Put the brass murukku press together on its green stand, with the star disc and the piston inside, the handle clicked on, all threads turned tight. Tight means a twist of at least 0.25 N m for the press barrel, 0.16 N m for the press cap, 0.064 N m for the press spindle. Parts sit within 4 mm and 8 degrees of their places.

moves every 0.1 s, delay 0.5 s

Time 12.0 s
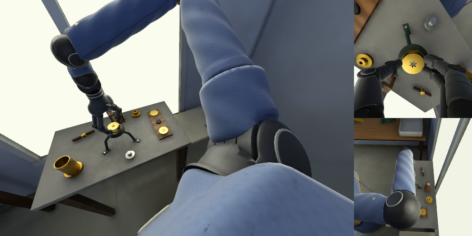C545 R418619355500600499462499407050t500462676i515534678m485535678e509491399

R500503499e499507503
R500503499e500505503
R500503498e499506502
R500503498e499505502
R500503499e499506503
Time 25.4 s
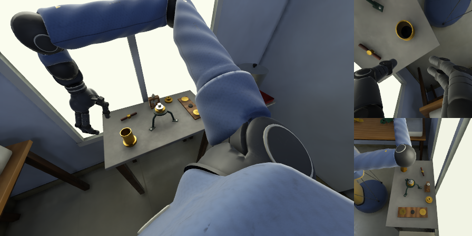C545 R411606347500600500480500402079t500448676i515550678m485550678e501507404

R526511504499454500500e524475493
R528513505499453500500e525494502
R529515505500452500500e523501505
R524515503500451500500e516498502
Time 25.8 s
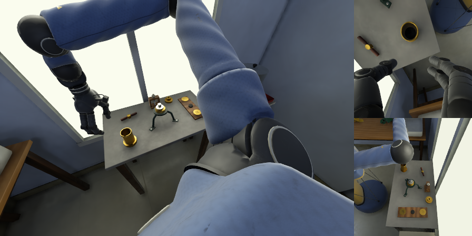C545 R414608348500600501504501400079t500448676i515550678m485550678e504499402

R516514501500452500500e509499501
R509512499500460500500e504504502
R505511499500471500500e502507504
R503507499500484500500
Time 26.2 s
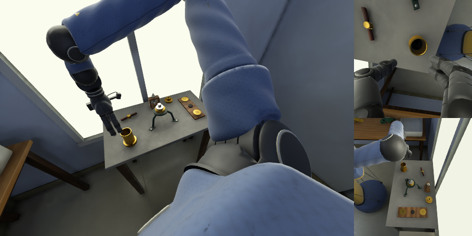C545 R425613350500600500565500424079t500448676i515550678m485550678e513488399

R501502499
hold
hold
hold
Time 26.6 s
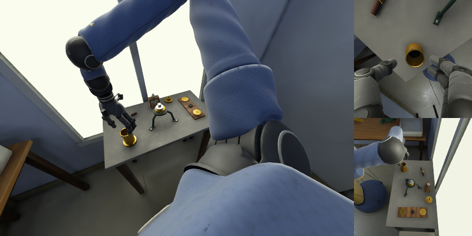C545 R431619351500600500597500477079t500448676i515550678m485550678e518487399

hold
hold
hold
R500499498
hold
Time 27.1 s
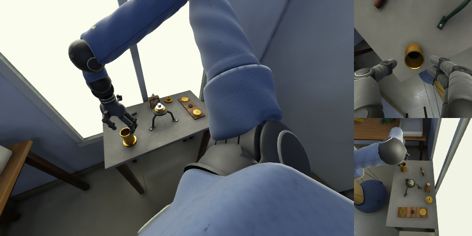C545 R432621351500600500599500486079t500448676i515550678m485550678e517488399

hold
R501508499t500503500i500497500m500498500
R502518499t500505500i500495500m500495500
R501526499t500505500i500495500
R501527499t500505500i500495500m500495500e491520508
R501523499t500505500i500495500m500495500e493519508
R501517499t500505500i500495500m500495500e496514506
R500508498t500505500i500495500m500495500e498508503
Rt500505500i500495500m500494500
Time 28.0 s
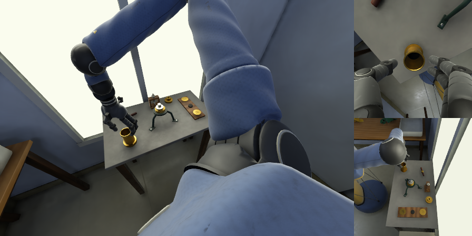C545 R432625351500600500599500486075t500451676i515548678m485549678e516490400

Rt500505500i500495500m500494500
R500498499t500505500i500495500m500494500
Rt500505500i500499500m500494500
Rt500505499i500495499m500495499
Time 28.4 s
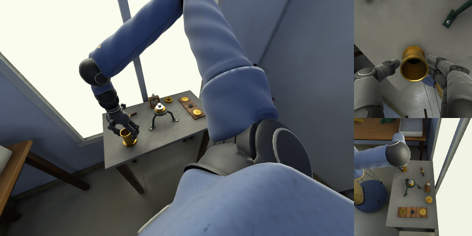C545 R433635351500600500599500486063t500457676i515542678m485543678e512496402

Rt500516496i500487497m500488497
Rt500526492i500479495m500480494
Rt500528490i500477493m500478493
Rt500529490i500476493m500476493
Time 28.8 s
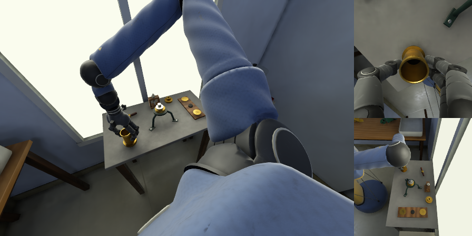C545 R432636351500600500599500486052t500462677i515538679m485536679e512496403

R500497499
R500490499
R501481500500499500500
R506469504500498500500
R513460511500496500500e534484497
R521457521500489500500e548486499
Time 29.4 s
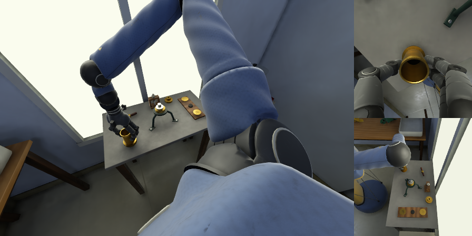C545 R432636351500600500599500486049t500464676i515536678m485535678e512497403

R528459528500482500500e555489498
R532463532500476499500e558492498
R533466534500472499500
R534468536501470500500
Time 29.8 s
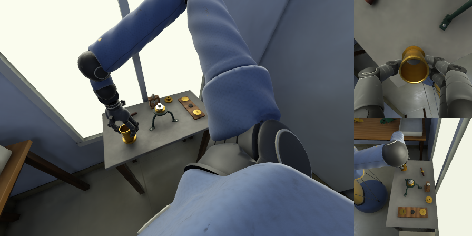C545 R434627353500600500599500488049t500464676i515536678m485535678e516492401

R535470536501469500500e556502495
R536472537501469499500e553506495
R537474538500469499500e549508494
R537478538500469499500e546510494
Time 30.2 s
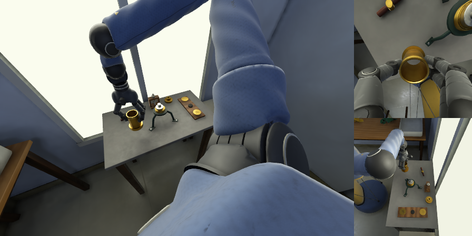C545 R446611365500600500599500516049t500464676i515536678m485535678e538487401

R535484536501469499500e540509494
R527498527501469499500e525497490
R517510517501470499500e509480485
R508515507501473499500e496472484
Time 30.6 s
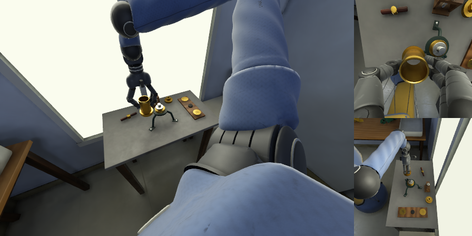C545 R460600381499600500582501557049t500464676i515536678m485535678e562487399

R502514501502478499500e493479490
R501513499501485500500e495495499
R501512499500492500500
R501507499500497500500
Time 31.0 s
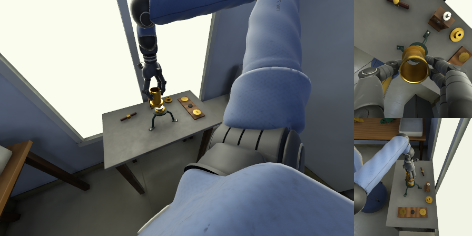C545 R473597395499600499549501587049t500464676i515536678m485535678e579490395

hold
hold
hold
R500497499
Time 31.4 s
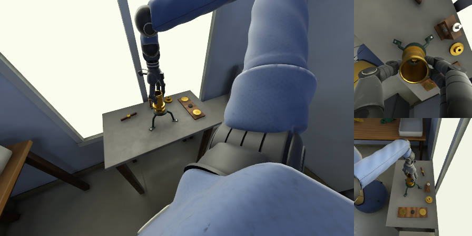C545 R474605397500600500523500597049t500464676i515536678m485535678e577481392

hold
R501498500
R501500501
R501501501
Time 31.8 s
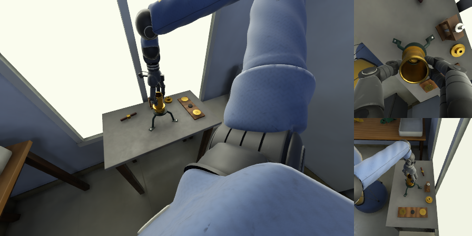C545 R474606396500600500521500598049t500464676i515536678m485535678e576482392

R500502499
R500502498
R500501498
R500501499
R500501498
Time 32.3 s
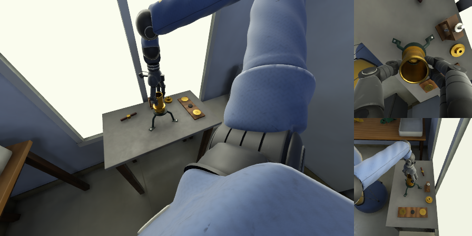C545 R474607397500600500521500598049t500464676i515536678m485535678e576482392

R501502498
R500502499
R500502499
R500497499
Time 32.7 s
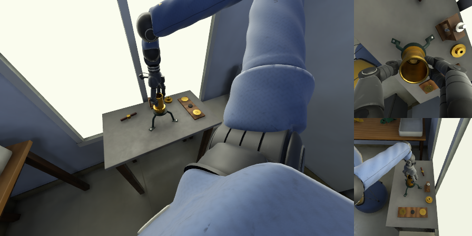C545 R474609397500600500521500598049t500464676i515536678m485535678e576483393

R499497499
hold
hold
hold
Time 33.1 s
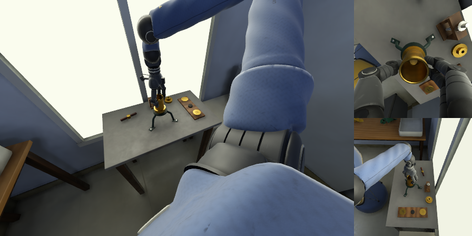C545 R475611397501600500521500598049t500464676i515536678m485535678e576484393

hold
R498497499500512501500
R498498499500526501500
R498498499501537500500
R498497499501545500500e501509505
R498498499500549500500
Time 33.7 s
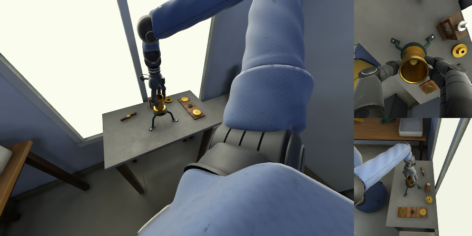C545 R475610397501600500521500598049t500464676i515536678m485535678e575484393

R499498500500550501500
R499497500500551500500
R499498500500551500500e502510504
R499498500500551500500
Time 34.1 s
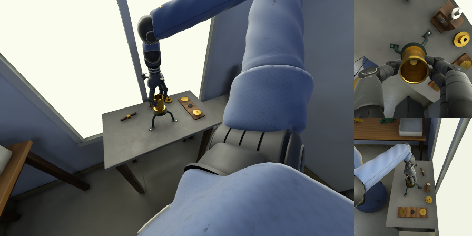C545 R474611397500600500550500586049t500464676i515536678m485535678e575484394

R500497500501551500500
R500498500501551500500e503509504
R500498500500551500500
R501497500500551500500
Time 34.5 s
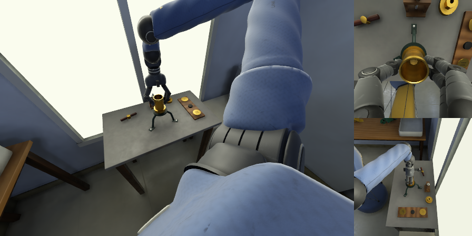C545 R474611397500600500595500532049t500464676i515536678m485535678e576487395

R501498500500550500500e503508503
R501498500500550500500
R502497499500551500500e503510503
R502498499500551499500
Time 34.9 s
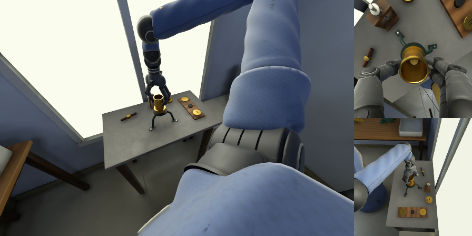C545 R474611398500600501592500461049t500464676i515536678m485535678e577489396

R502498499500550499500
R502497498500550500500e503507502
R502498498500550500500
R502498498500551500500e503509503
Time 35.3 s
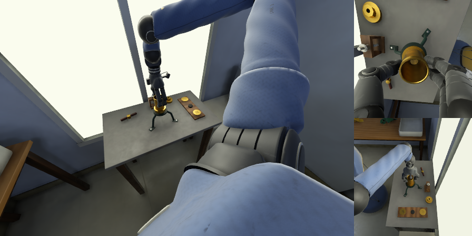C545 R474611398499600500542500409049t500464676i515536678m485535678e579492397

R502497497500551499500
R502498497500550499500e502508503
R501498497500550500500
R501497497500549500500
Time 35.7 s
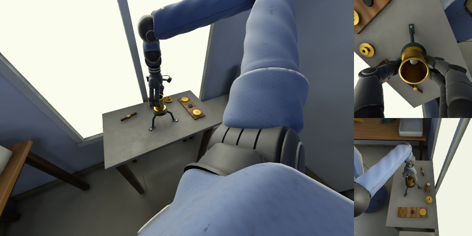C545 R475611398500600500471500404049t500464676i515536678m485535678e579494398

R501497496500549500500e501506502
R500498496500548499500e501508504
R500498496500548500500
R500498496500547500500e499493497
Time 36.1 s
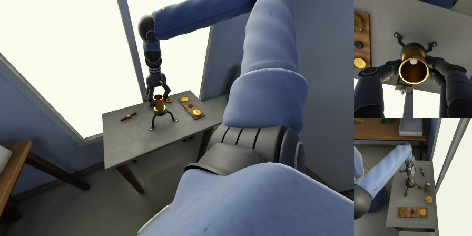C545 R475611398500600500414500448049t500464676i515536678m485535678e580496399

R500498497500547500500e497489495
R499497497500541500500e496487494
R499497497500532500500e497488494
R499498497500520500500
